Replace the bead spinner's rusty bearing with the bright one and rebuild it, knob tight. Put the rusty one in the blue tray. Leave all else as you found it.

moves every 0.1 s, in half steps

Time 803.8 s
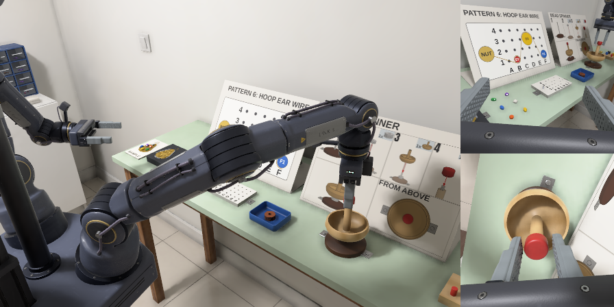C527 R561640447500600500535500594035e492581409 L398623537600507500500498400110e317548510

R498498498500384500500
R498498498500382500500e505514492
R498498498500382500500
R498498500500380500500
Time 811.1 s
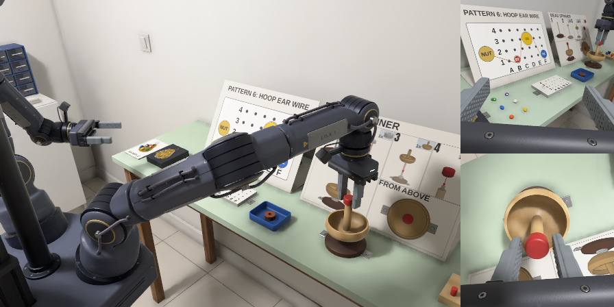C527 R561640447500600500440500580035e494585408 L398623537600507500500498400110e317549510

R496498498500382500500
R496498500500384500500e505514494
R498498500500380500500
R498498500500382500500
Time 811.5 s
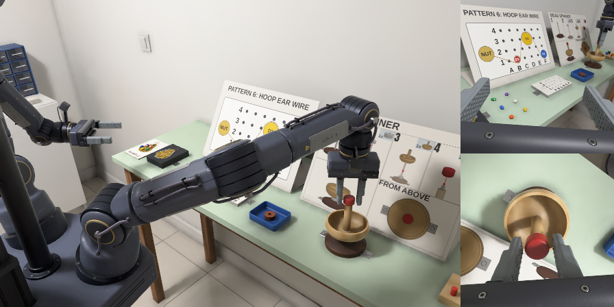C527 R561640447500600500400500505035e495587406 L398623537600507500500498400110e317549509

R498498500500382500500e506514495
R496498498500380500500
R498498498502390498500
R498496500502430498500
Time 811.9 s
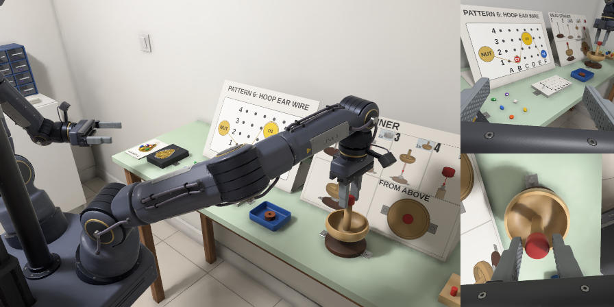C527 R561640447500600501428500430035e495589405 L398623537600507500500498400110e317548510

R498498500500476500500
R498498500
R498498498500500500500
hold
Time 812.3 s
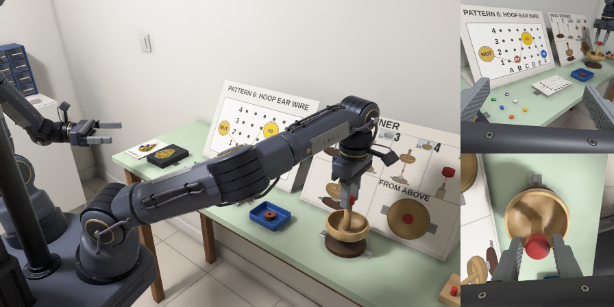C527 R561640447499600500432500427035e496590405 L398623537600507500500498400110e317549510

R496496498500500500465
hold
R498498500
hold
hold
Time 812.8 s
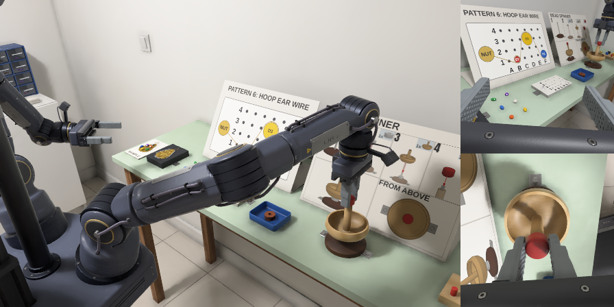C527 R561640447499600500432500427027e496590405 L398623537600507500500498400110e317549510

hold
R498498500500508498500
R498498498500546498500e500500496
R498498498500586498500
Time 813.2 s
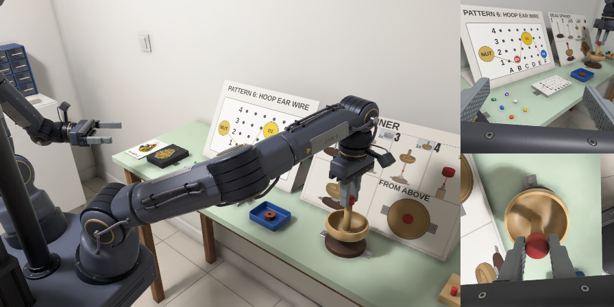C527 R561640447500600500417500445026e496590405 L398623537600507500500498400110e317548510

R498498498500606498500
R498498498500610500500e494488505
R498498498500612500500
R498498498500610498500e496490502
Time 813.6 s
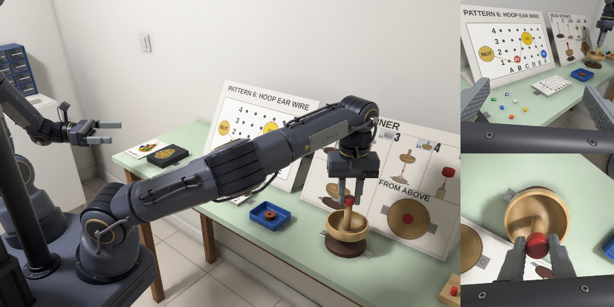C527 R561640447500600500403500523026e494587406 L398623537600507500500498400110e317548510

R498498498500612500500
R496498498500610500500
R496498498500610500500e494488505
R496498498500610500500
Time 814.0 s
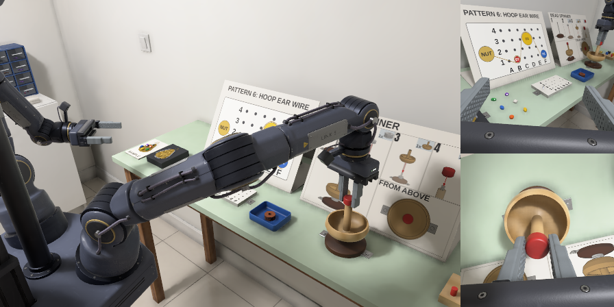C527 R561640447500600500451500587026e494585407 L398623537600507500500498400110e317548510

R496498498500612500500
R496498498500610500500e497492506
R496498498500610500500
R496498498500612500500
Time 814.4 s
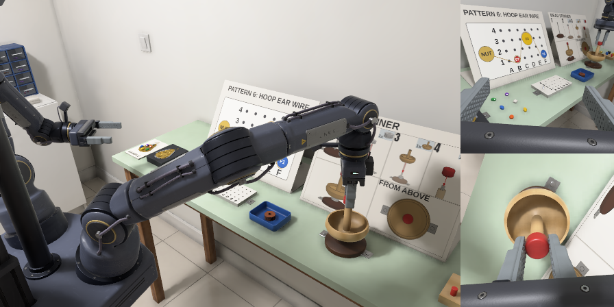C527 R561640447500600500520500598026e492582409 L398623537600507500500498400110e317549509

R496498498500612500500
R496498498500610500500e497492508
R496498498500612500500
R496498500500612500500
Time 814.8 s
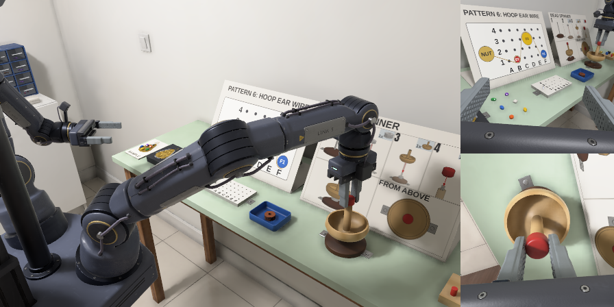C527 R561640447500600500586500551026e491580411 L398623537600507500500498400110e317549509

R496498500500612500500e497492508
R496498500502606500500
R496498498502592500500
R498498498500574500500
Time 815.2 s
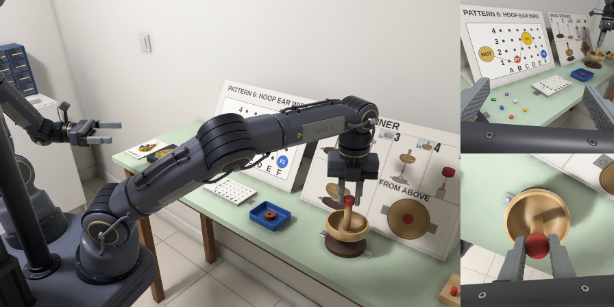C527 R561640447500600500595500470026e490578413 L398623537600507500500498400110e317549509

R498498500500570500500
R498498500500568500500e498496504
R498498500500568500500
R498498498500564500500
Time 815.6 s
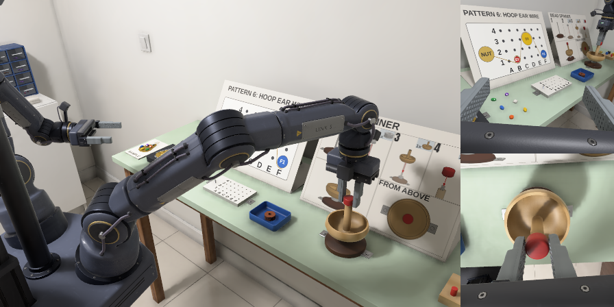C527 R561640447500600500570500428027e490576414 L398623537600507500500498400110e317548510

R498498498500540500500
hold
hold
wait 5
R498498498500502498540
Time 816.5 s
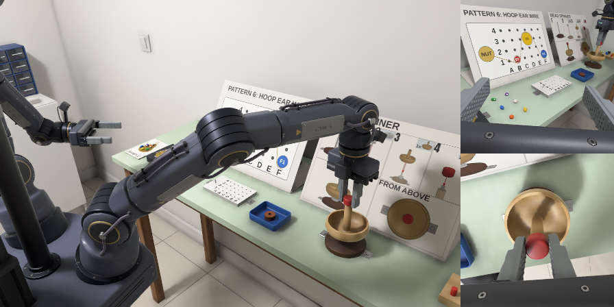C527 R561640447500600500561500421026e490576415 L398623537600507500500498400110e317548510

R498498498500502498540
R498498496500502500540
R498498498500502500540
R496498500500502500535
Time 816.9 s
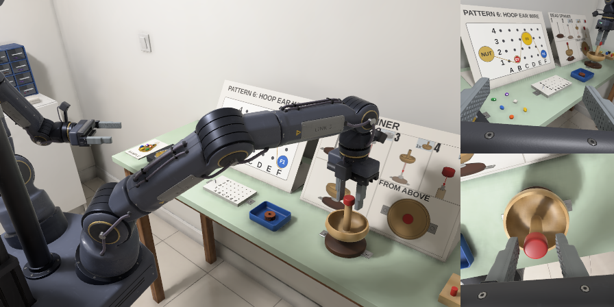C527 R561640446500600500560500420050e490576415 L398623537600507500500498400110e317548510

hold
hold
hold
hold
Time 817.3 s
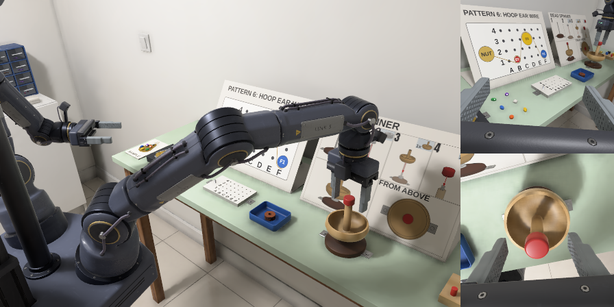C527 R561640447500600500560500420071e490576415 L398623537600507500500498400110e317548510

hold
R498490498500498498500
R500474498500496496500
R494454499499490490500
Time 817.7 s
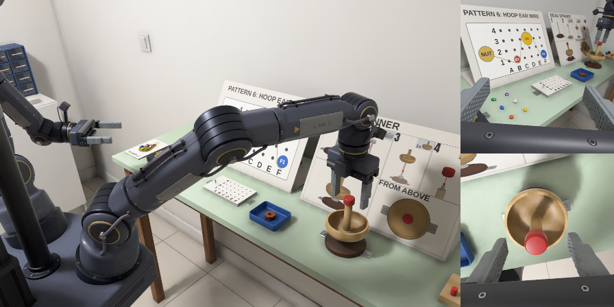C527 R561637446502600500562498421071e489575415 L398623537600507500500498400110e317548510

R486440497498484480500e456454484
R471438494497476470500e427432472
R455446492495466460500e393412473
R445454493494460454500
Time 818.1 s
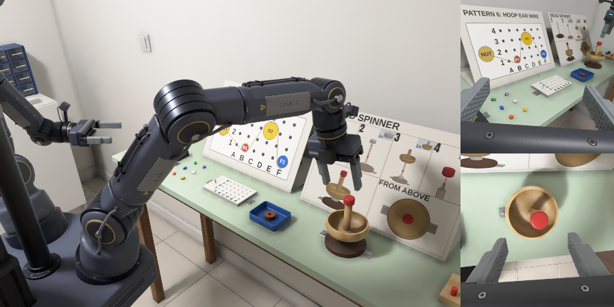C527 R555625445527596500574479436071e473560410 L398623537600507500500498400110e317548510

R441460495494460454500
R446466497495464460500
R458472498497472470500
R476482496498484480500
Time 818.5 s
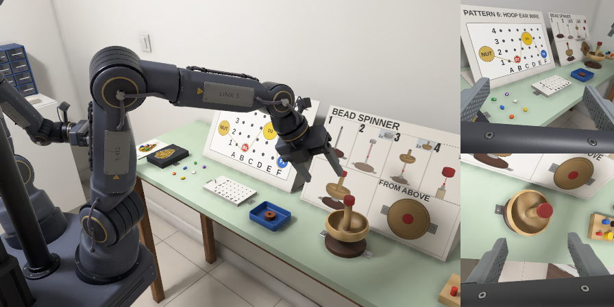C527 R545618445551586506578456456071e446545416 L398623537600507500500498400110e317549510

R490492497
hold
hold
hold
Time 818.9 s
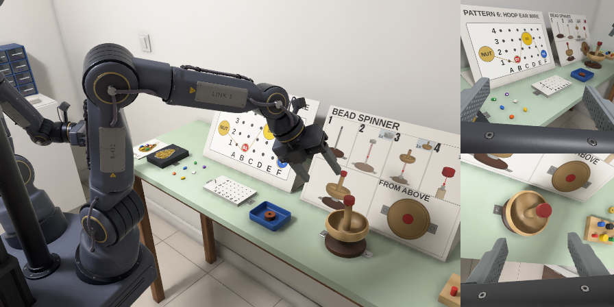C527 R544618444553585506578454457071e442544418 L398623537600507500500498400110e317548510

hold
hold
hold
R498498498
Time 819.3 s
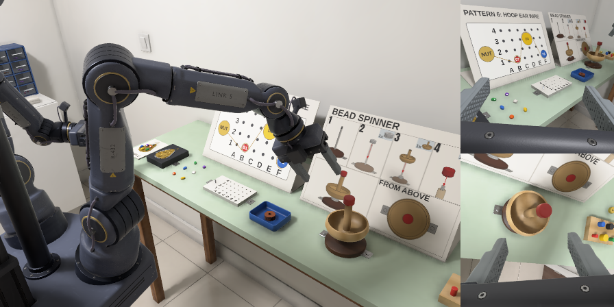C527 R544618444553585506578455457071e442544418 L398623537600507500500498400110e317548510

hold
hold
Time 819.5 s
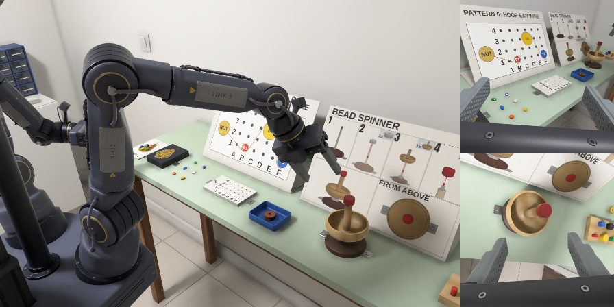C527 R544618444553585506578455457071e442544418 L398623537600507500500498400110e317548510

hold
hold
hold
hold
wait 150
done
